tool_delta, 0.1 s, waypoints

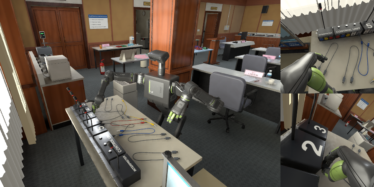R -453 799 1372, -18 98 0, -40 -7 91, 8, tips 16 35 124, 25 60 126, 8 58 125, -10 42 57, -22 41 52. L 219 563 926, -6 87 48, 60 -36 72, 96, tips 15 12 123, 23 -106 124, 6 -106 125, -10 -40 66, -21 -39 60. Base. Camera 1642, 0 40 91, 100 0 0

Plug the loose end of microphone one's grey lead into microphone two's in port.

R500500493500500501538t500480501i500518499m499520500r500499505l501498507 L500499500500501500500t500500500i499500500m500500500r500500500l500500500
